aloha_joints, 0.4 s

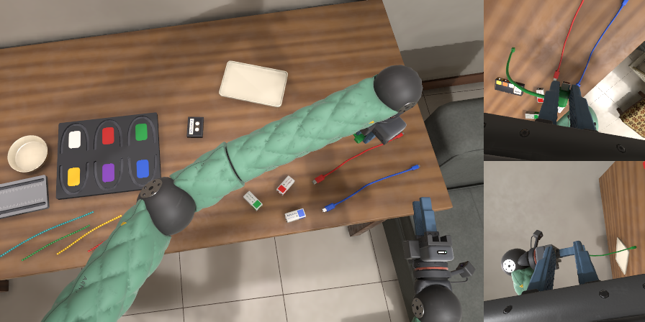R joints 36 21 -30 98 49 -27 -100, 954 -42 272, 77 64 0, 0 0 -100, 26. L joints 72 15 -49 57 -126 108 16, 1025 146 244, -1 0 -100, -23 -97 1, 15. Torso joints 705. Camera 558 119 1107, 25 22 -94, 65 -76 -1
[1.248, 0.267, -0.850, 1.002, -2.198, 1.883, 0.279, 0.14, 0.621, 0.362, -0.517, 1.705, 0.847, -0.479, -1.748, 0.24, 0.705]

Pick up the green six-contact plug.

[1.266, 0.203, -0.831, 0.955, -2.239, 1.890, 0.597, 0.00, 0.621, 0.362, -0.517, 1.706, 0.847, -0.480, -1.748, 0.24, 0.705]
